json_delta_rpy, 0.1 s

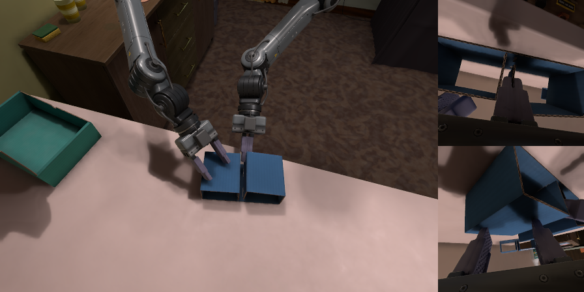R 574 -78 87, 47 55 -69, -77 64 0, 60. L 519 4 52, 85 -2 -53, 0 100 -4, 3. Base. Camera 856 -46 641, -53 -5 -84, -8 100 0

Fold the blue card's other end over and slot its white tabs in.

{"left": {"position": {"x": 0.0, "y": -0.4, "z": 0.4}, "grip": 0.06}}
